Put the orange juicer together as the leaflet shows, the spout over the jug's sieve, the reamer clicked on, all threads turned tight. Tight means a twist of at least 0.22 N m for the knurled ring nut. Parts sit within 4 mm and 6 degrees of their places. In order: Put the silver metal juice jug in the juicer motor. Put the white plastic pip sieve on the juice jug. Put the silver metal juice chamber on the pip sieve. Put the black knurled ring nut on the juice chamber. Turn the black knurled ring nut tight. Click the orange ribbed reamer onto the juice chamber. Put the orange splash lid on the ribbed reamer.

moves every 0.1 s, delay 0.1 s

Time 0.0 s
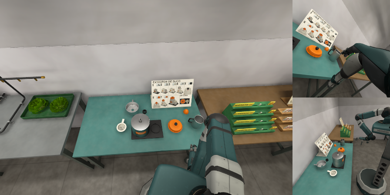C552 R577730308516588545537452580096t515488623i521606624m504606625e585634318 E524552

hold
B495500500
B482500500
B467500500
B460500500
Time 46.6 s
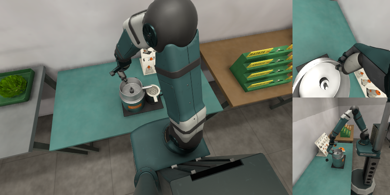C563 R469659361523593472443537574000t515537624i521550625m505550624e513537307 E486563

R500501499t501500500i500500501m500500501
Rt500498500i500502500m500502500
R500498500500500500500t500496500i500504500m500505500
R499489500t500490500i500514499m500514500
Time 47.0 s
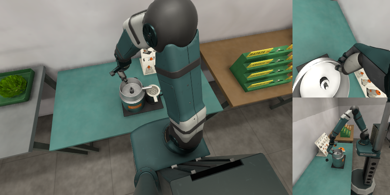C563 R469660361523593471444537574002t515534624i521551626m505551624e513537307 E486563

R500479500t500482500i500524499m500517501
R500476499t500487500i500520499m500517501
R500479500t500494500i500510500
R500488500m500505501
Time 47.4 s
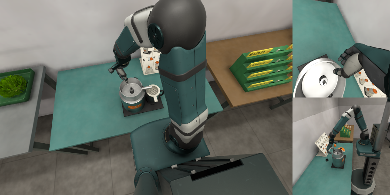C563 R469652361523593472443536574037t515519624i521572625m505569625e516534302 E486563

R500495500
Rt500501500
hold
Rt500495500i500506500m500507500
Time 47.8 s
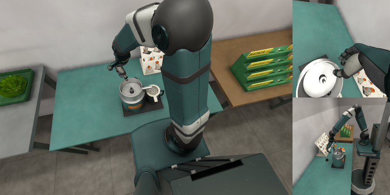C563 R469649361523593472443537574037t515520624i521573625m505572625e516534301 E486563

R501501503498505500500t500482500i500518500m500518500
R503501507496512500500t500481500i500519500m500519500
R504500512493520500500
R505500515491526500500
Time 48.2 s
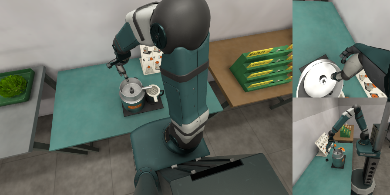C563 R470650363517591463456541580073t515503624i521591625m505591626e516535304 E486563

R506501517490530499500
R507501518490532499500
R508500519491534498500
R508500518491534498500
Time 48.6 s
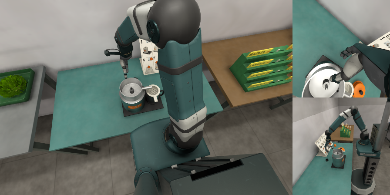C563 R472650370497584446496554584077t515501624i521593625m505592625e514539311 E486563

R508501518492534497500
R508501518492534496500
R507501517492534495500
R507501516492534494500
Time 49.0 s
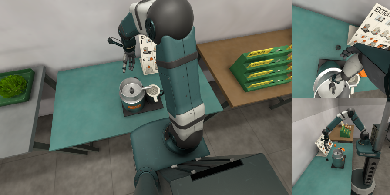C563 R474650377473578444539562568077t515501624i521593625m505592625e514543318 E486563

R506502516492534493500
R506503516493534492500
R506506516493534491500
R505509516494533490500
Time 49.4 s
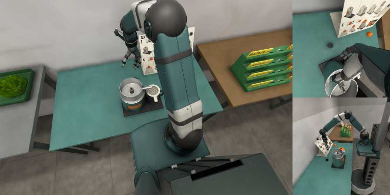C563 R476651384456577454572561532077t515501624i521593625m505592625e513549326 E486563

R504513515494533489500
R504517514494532488500
R504521512495532486500
R503526511495532485500
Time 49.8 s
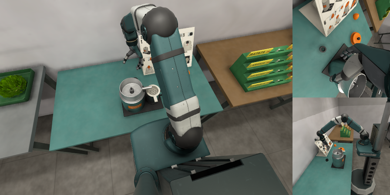C563 R478658391451582470587547488077t515501624i521593625m505592625e510558335 E486563

R501531510496531484500
R500535509496530482500
R500540507497530481500
R500544505498529480500
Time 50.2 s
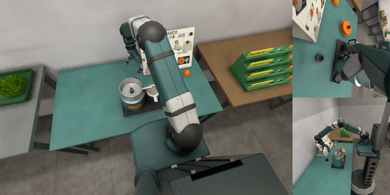C563 R479673396464592484581523447077t515501624i521593625m505592625e505575344 E486563

R499545503498526480500
R498542502499522482500
R498533501500516486500
R500522500500510491500
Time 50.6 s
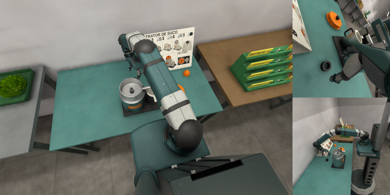C563 R479690397485598491563502422077t515501624i521593625m505592625e500597350 E486563

R500511500500505495500
R500504500
hold
hold
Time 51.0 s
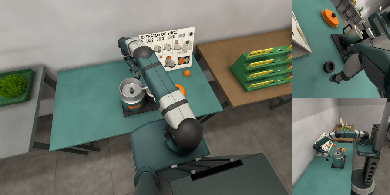C563 R479693397489599491559500419077t515501624i521593625m505592625e500601350 E486563

R501508500t500507500i500495500m500495500
R501517500
R500524500i500495500m500495500
R500527501t500506500i500495500m500495500
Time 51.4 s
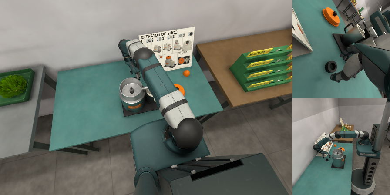C563 R480699397489599491559499419066t516507624i521588625m505588625e499606351 E486563

R500524500t500505500i500495500m500495500
R500518500t500505500i500495500m500495500
R500509500t500504500i500495500m500495500
Rt500504500i500495500m500495500
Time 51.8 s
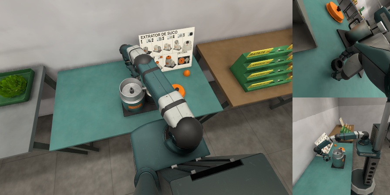C563 R479707397489599491559500420055t516512624i521582625m505582626e499614351 E486563

Rt500504500i500495500m499495500
Rt500504500i500495500m499495500
R500500500t499504500i500495500m500495500
Rt499504500i500495500m500495500
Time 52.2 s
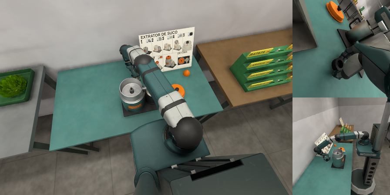C563 R479707397488599491559500420044t515517624i521576625m504576626e499613351 E486563

Rt500504500i500495500m500494500
Rt500504500i500498500m500494500
Rt500499500i500501500m500494500
Rt501506499i500496499m500499499
Rt501514498i500491498m500497498
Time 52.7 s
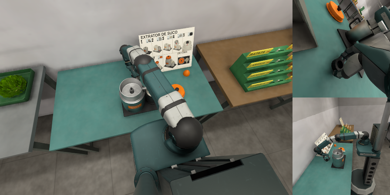C563 R479707397488599491559500420040t515517624i521574625m504570626e499614351 E486563

hold
Rt500512498i500493499
Rt501513498i500492499m500496499
R500493500t501514498i500491499
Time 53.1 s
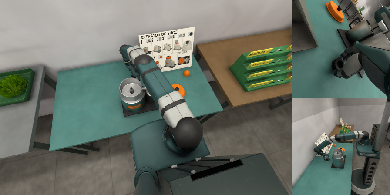C563 R479707397488599491559500420038t515519624i521573625m504571625e499614351 E486563

R500482500t501515497i499490498m501494498
R500468500t501516497i499489498m501493498
R501456500
R500447500
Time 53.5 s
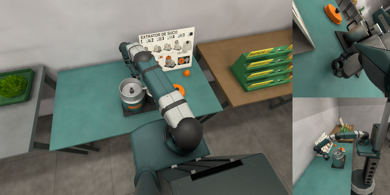C563 R479698397488599491559500420037t515520624i521572625m504571625e500602350 E486563

R500444500t501518496i500488497
R500443500t501520495i500487497m500492498
R500443500
R500443500i499487497
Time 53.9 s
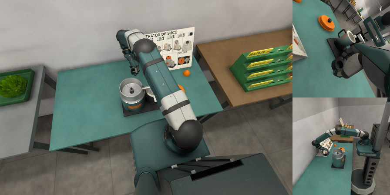C563 R479674397488599492559500420036t515520624i522572625m504571625e501586347 E486563

R500444500
R500445500
R501449500
R501460500
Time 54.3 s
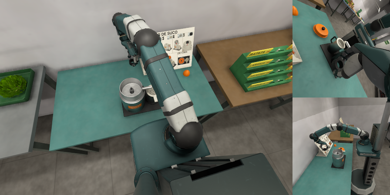C563 R479650397488599492559500420036t515520624i522572625m504571625e503575343 E486563

R500472501
R500484501
R500494500
hold
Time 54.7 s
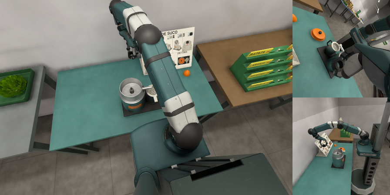C563 R479640397488599491559500419036t515520624i522572625m504571625e503573343 E486563

Rt503520496m501493498
hold
B495500500
B482500500
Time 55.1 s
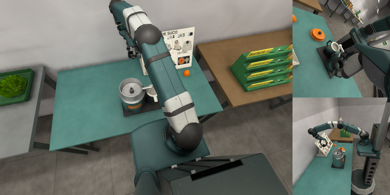C563 R479640397488599491559500420037t516520624i522572625m504571625e503573342 E486563

B466500500
B453500500
B445500501
B443500501
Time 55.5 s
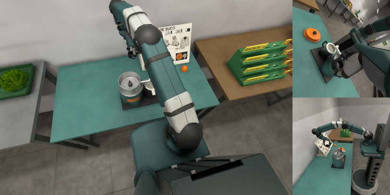C563 R479640397488599491559500420037t516520624i522572625m504571625e503573343 E486563

B448500500
B457500500
B470500500
B486500500
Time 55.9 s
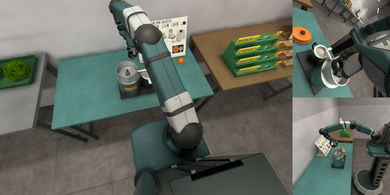C563 R479639397488599491559500420037t516520624i522572625m504571625e503573343 E486563

hold
hold
hold
hold
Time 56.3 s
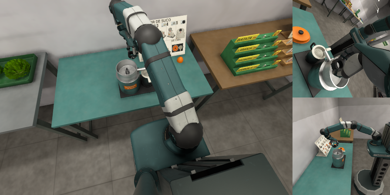C563 R479640397488599491559500420037t516520624i522572625m504571625e503573343 E486563

hold
hold
R500494500500498502500
R500489499501496504500
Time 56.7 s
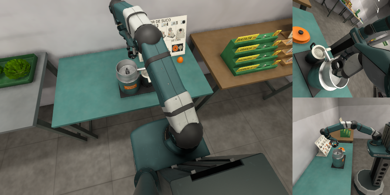C563 R479639397488599491560500420037t516520624i522572625m504571625e504573342 E486563

R500491497502491509500
R500497496503484514500
R500499496504480517500
R499500496504477518500
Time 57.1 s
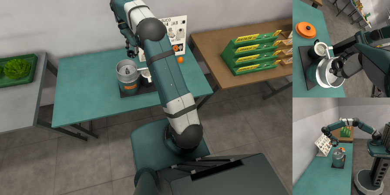C563 R479637396472595491574516434037t516520624i522572625m504571625e507563337 E486563

R499500495505475517500
R498500495506474517500
R498500495507474515500
R498500496507474514500
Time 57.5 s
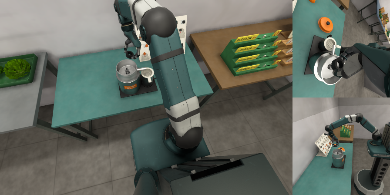C563 R477637393454587484586540467037t516520624i522572625m504571625e511553330 E486563

R497500496507474513500
R497500496508473512500
R497500496509473511500
R497500496509472510500
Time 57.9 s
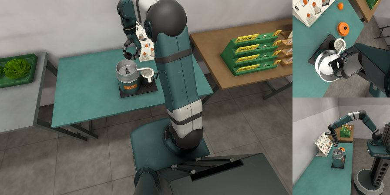C563 R476637391447581474582556507037t516520624i522572625m504571625e514546324 E486563

R497500496509472508500
R496500496510472507500
R496500496510472506500
R496500496511472505500
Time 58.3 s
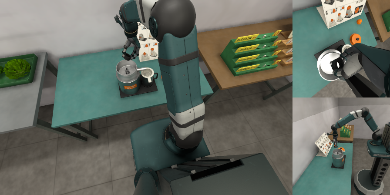C563 R474637389452580463564560547037t516520624i522572625m504571625e516542318 E486563

R496501496511472504500
R496501495512472503500
R496502495512472502500
R495503495512472501500
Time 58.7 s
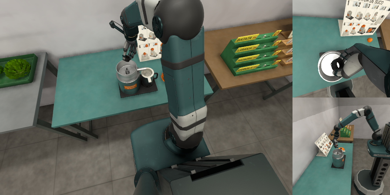C563 R473638387465585460535552578037t516520624i522572625m504571625e518538313 E486563

R495504496513472500500
R496504496513472499500
R496505495513473498500
R496506494514473497500
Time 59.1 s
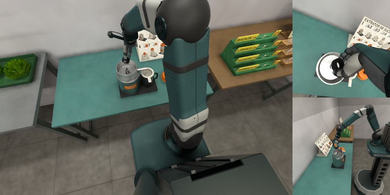C563 R472640386482592466500535594037t516520624i522572625m504571625e519536309 E486563

R496507495515473497500
R496508495515474496500
R496509495515474495500
R497510495516475494500
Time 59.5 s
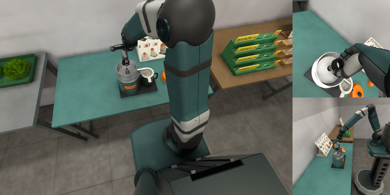C563 R471644385499599483464515592037t516520624i522572625m504571625e519535306 E486563

R497511495516476494500
R498511496516478494500
R499512497512483494500
R499514498508489496500
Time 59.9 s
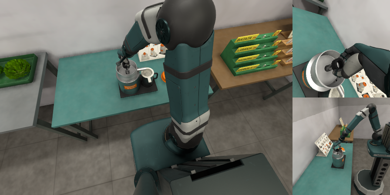C563 R471648384509599506438501578037t516520624i522572625m504571625e518535305 E486563

R499518499504494498500
R499519499
R500512499t501520495
hold
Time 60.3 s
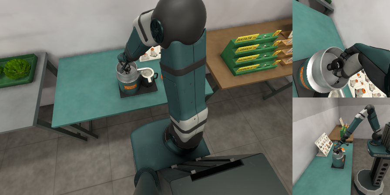C563 R471655384511599510434500575037t516520624i522572625m504571625e516537309 E486563

hold
hold
R500500501
R500502501
R500505500
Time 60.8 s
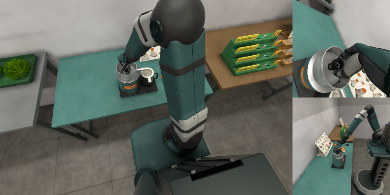C563 R471655384511599510434499575036t515520624i522572625m504571625e516537309 E486563

R500506500499501500500
R500506500
R500506501
R500506500
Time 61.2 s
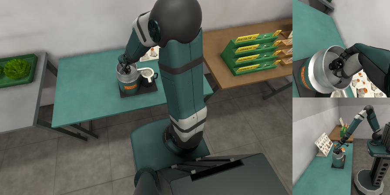C563 R471658384511599509434500576036t515520624i522572625m504571625e515538311 E486563

R500505500
R500505500
R500506500
R500506500
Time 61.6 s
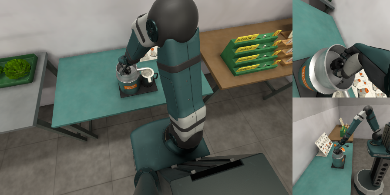C563 R470660384511599509434500576036t515520624i522572625m504571625e514539312 E486563

R500506500
R500505500
R500504500
hold
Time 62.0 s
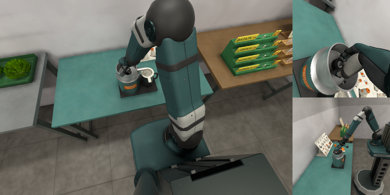C563 R470662384511599510434500576037t515519624i522571625m504570625e513540314 E486563

hold
Rt501514497i499492498m500496499
R500501500t500503500i500498500m500499500
R500500500t500499500i500502500m500502500
R500498500t500497500i500504500m500504500
R500491500t500494500i500507500m500509500
R500482500499500500500t500494500i500507500m500509500
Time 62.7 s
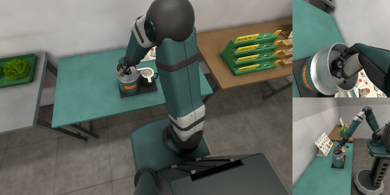C563 R470662384511599509434500576042t515516624i522574625m504573625e514539312 E486563

R500471500498501499500t500497500m500506500
R501465501496502499500t500501500m500502500
R504466501490504497500i499500500
R507472501484507494500t500501500
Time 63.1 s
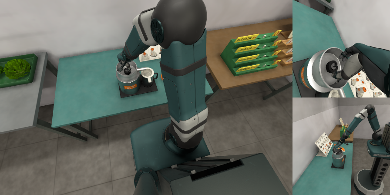C563 R471649384512599505436504577052t515513624i522580625m504580625e518535306 E486563

R510480501481508493500
R513488500481509493500
R516495500481510493500
R516499500481510493500
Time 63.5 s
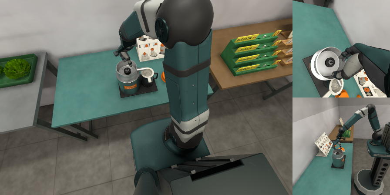C563 R476642383520595477447531579051t515514624i521580625m504580625e518536309 E486563

R516501500482510493500
R515502499484510493500
R512501499487508494500
R508500500491505496500
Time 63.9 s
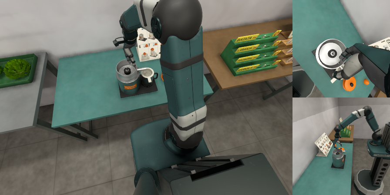C563 R482642381524584451463555575051t515514624i521580625m504580625e516541317 E486563

R504500500495502498500
hold
hold
hold
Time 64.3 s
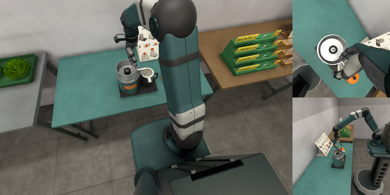C563 R484642381525580445467560573051t515514624i521580625m504580625e516542318 E486563

Rt504502501i501504500
Rt530518498i502520498m500511501
Rt550540486i503540491m500532500
Rt549561468i505554476m500555491
Rt521569456i504542475m500554482
